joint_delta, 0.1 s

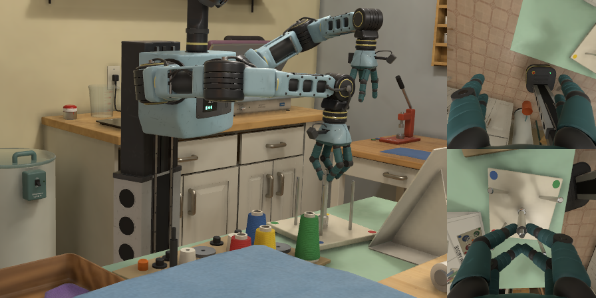R joints 98 26 -97 87 97 -87 -100, 504 -79 150, 0 -1 -100, -94 34 0, 9, tips 19 -12 130, 19 13 130, -19 5 127, -19 -5 127. L joints 142 57 -123 98 118 -98 126, 449 300 315, 0 0 -100, 0 -100 0, 112, tips 19 66 131, 19 -66 131, -19 -66 131, -19 66 131. Torso joints 709. Base. Camera 1075 -1655 524, -48 86 -19, 87 49 3

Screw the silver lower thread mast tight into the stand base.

R502500492478502503888491t500522489i500466478m500475483r500524483 L499502499503498502501500 T502 B500500500
